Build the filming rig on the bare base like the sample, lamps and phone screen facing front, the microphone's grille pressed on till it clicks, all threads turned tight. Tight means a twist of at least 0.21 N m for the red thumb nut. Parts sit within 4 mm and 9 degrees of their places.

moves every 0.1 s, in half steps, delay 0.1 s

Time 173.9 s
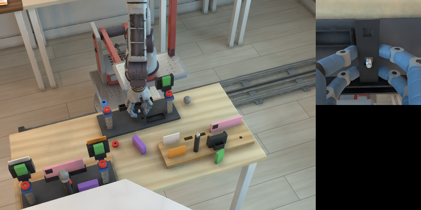C548 R480810526498600503406499466024t518480646i518520646m482520646r482480646e481672582

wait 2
R500502500t500507498i500489497m500489497r500511497
Rt500499500i500499500m500499500r500501500
Ri500501500m500501500r500499500
hold
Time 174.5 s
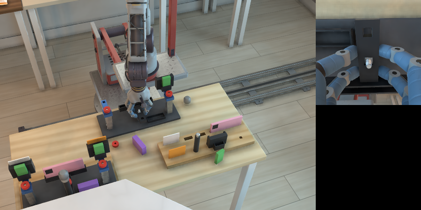C548 R480810526498600503406499466027t518479646i518521646m482522646r482479647e481672581

Rt500499500i500501500m500500499
R500502500m500501500r500499500
Rt500496500i500503500m500504500r500496500
Ri500503500m500504500
Rt500498500i500503500m500503500r500496500
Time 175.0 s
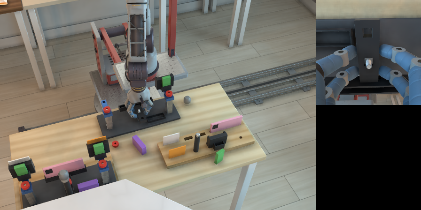C548 R480811526498600503406499466032t518476646i518524646m482525646r482476646e481672581

R500498500t500499500i500502500
R500484500i500502500
R500468500t500499500m500501500
R500470500
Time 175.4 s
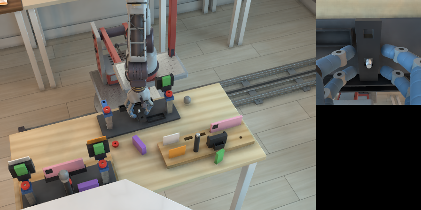C548 R480810526498600503406499466036t518474646i518526646m482526646r482473647e481672582

Rt500499501
hold
hold
R500484500t500502500i500497500m500498500r500503500
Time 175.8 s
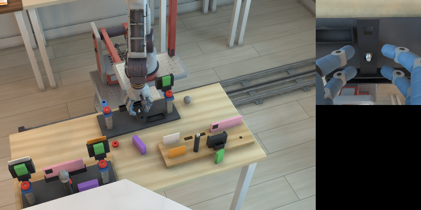C548 R480806526498600503406499466038t518473647i518527646m482527646r482473647e481671586

R498468499500498500500t500505500i500495500m500496500r500505500
R488462486500492500500t500505500
R477468468501480498500t500505500i500495500m500496500r500505500
R457464445501456498500t500504500i500496500m500496500r500504500
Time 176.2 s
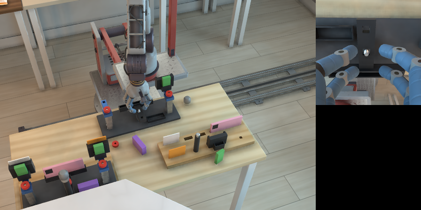C548 R478800523499600503408500460028t518478647i518522646m482523646r482478646e481671589

R442456425500434497500m500496500
R435452415500418497500t500503499i500497499r500504499
R437454416500410497500t500508497i500489496m500490497r500511496
R440466421498412499500t501500500i500499500m500499500r500500501
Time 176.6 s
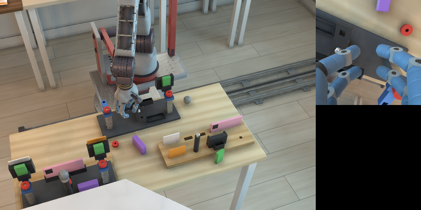C548 R465791507500600502440502420017t518484646i518517645m482518646r482484645e478672582

R445482428498418499500t500497501m500501501r500497501
R455506438500428500500i500505502
R462526449500436500500
R470548461500442500500
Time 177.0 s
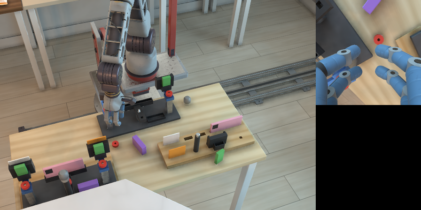C548 R457790496500600502483502402021t518481646i518518646m482518646r482482646e474675574

R475562470498444499500
R485574478498446499500
R490578487498452499500
R497564495497466500500
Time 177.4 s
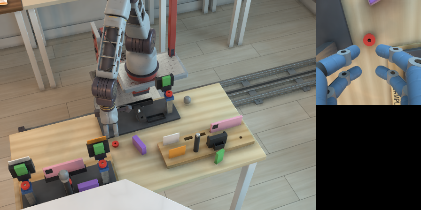C548 R452803490501600501521501402022t518481646i518519646m482519646r482481646e470680562

R498542499497480500500
R500520500499490502500
R500508500500496500500
hold
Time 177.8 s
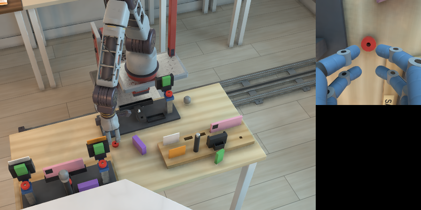C548 R452810490500600500534500406022t518481646i518519646m482519646r482481646e469683557

hold
hold
R509516502
R517534504
R517550504
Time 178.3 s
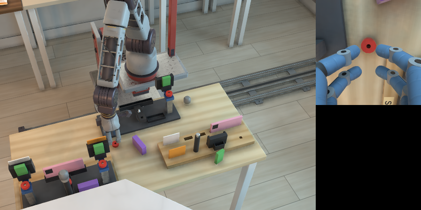C548 R453814490500600500534500406022t518481646i518519646m482519646r482481646e469684555

R509552502
R503544500
R502530501
R502514501
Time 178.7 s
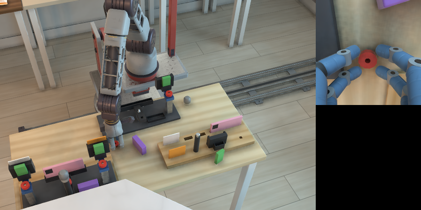C548 R454822490500600500534500406022t518481646i518519646m482519646r482481646e469687550

hold
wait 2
Rt500503500i500497500m500497500r500503500
R497498500t500505500i500496500m500495500r500504500
Ri500496500r500504500
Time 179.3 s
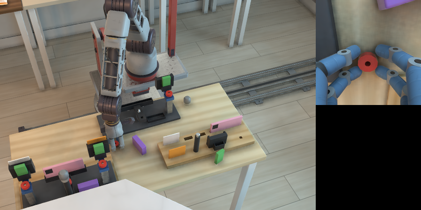C548 R455823490500600500534500406019t518482646i518518646m482517647r482482646e469687549

Rt500505500i500496500m500495500r500504500
Rt500505500i500496500m500495500r500504500
Rt500505500i500496500m500495500r500504500
Rt500499500i500495500m500495500r500504500
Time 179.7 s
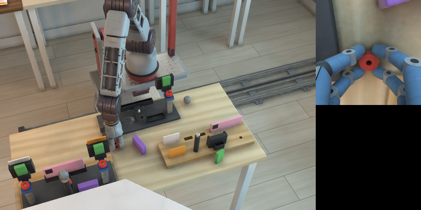C548 R454822490500600500534500406008t518489647i518513647m482511647r482488646e468687550

Rt500499500i500501500m500494500r500504500
Ri500501500m500494500r500500501
Rt500504499i500496499m500497498r500503499
Rt500507497i500490496m500494496r500507496
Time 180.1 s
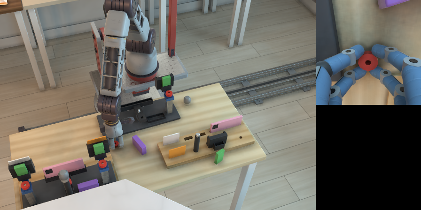C548 R454822490500600500534500406009t518487647i518512647m482508648r482489647e468687550

Rt500506498i500493498m500496497r500507497
Ri500494498m500495498
Ri500495498m500495498
hold
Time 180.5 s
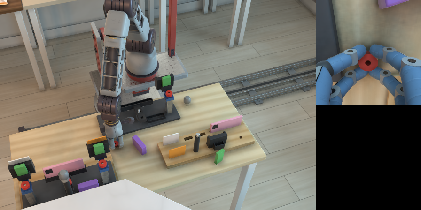C548 R454822490500600500534500406004t519490646i518510646m482507646r482491646e468687550

hold
R500480500500492500500
R502456501500478500500
R503426505500446500500
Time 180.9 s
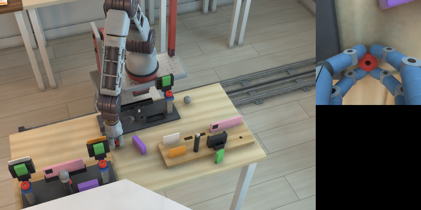C548 R454818490500600500540500408004t519490646i518510646m482507646r482491646e469685552

R508412509500416500500
R512406517500398500500
R517418524502390501500i500493498m500494498r500506498
R525432536502386501500t500505498i500492497m500493497
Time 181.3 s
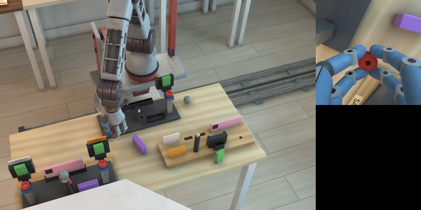C548 R457801494500600500587500451004t519490646i518510646m482507646r482491646e473678565

R533448545502386501500r500507497
R539468554501386498500m500493497
R542488559501386498500t499505498
R545504562503388500500
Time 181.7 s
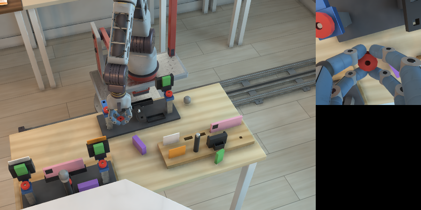C548 R464794504500600500596500528003t519490646i518509646m482506646r482491646e477673578

R548512564502388501500
R550518568502390501500
R551518571501394498500
R548518564501414498500
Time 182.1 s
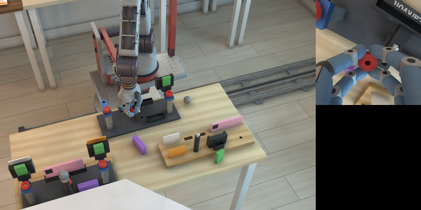C548 R474797517499600500550500586003t519490646i518509646m482506646r482491646e480671588

R539518554501438498500
R522520533500466500500
R510520513
R503514502
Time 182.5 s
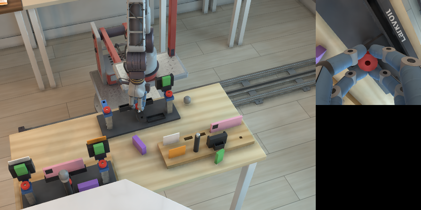C548 R480800525499600500523500597003t519490646i518509646m482506646r482491646e481670592

R500506500
hold
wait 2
R501502498
R503504500
